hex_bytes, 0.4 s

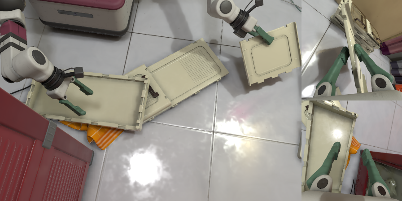R -218 791 273, 48 84 -24, -20 -15 -97, 60. L 423 823 524, 85 39 -36, 13 -81 -57, 14. Camera 1003, 0 94 33, 100 0 0

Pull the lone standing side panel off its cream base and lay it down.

80080080080080080065488559D9CBA809E264CFFF
